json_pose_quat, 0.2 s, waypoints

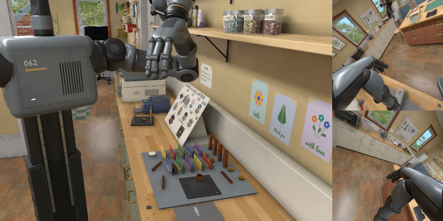R 480 -500 529, -1 0 -100, 50 -87 -1, 96, tips 17 -13 122, 29 106 123, 6 107 125, -18 107 121. L 430 201 532, -1 1 -100, -50 87 1, 96, tips 17 13 122, 29 -106 123, 6 -107 125, -18 -107 121. Base. Camera 1016 -217 660, -76 56 -32, 59 80 0
{"right": {"position": [0.480, -0.500, 0.529], "rotation": [0.002, -0.966, -0.259, 0.005], "gripper": 0.096, "thumb": [0.017, -0.013, 0.122], "index": [0.029, 0.106, 0.123], "middle": [0.006, 0.107, 0.125], "ring": [-0.018, 0.107, 0.121]}, "left": {"position": [0.430, 0.201, 0.532], "rotation": [0.003, 0.260, -0.966, -0.003], "gripper": 0.096, "thumb": [0.017, 0.013, 0.122], "index": [0.029, -0.106, 0.123], "middle": [0.006, -0.107, 0.125], "ring": [-0.018, -0.107, 0.121]}, "base": [0.000, 0.000, 0.000]}

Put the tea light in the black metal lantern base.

{"right": {"position": [0.479, -0.500, 0.530]}, "left": {"position": [0.429, 0.201, 0.532]}, "base": [0.000, 0.000, 0.022]}
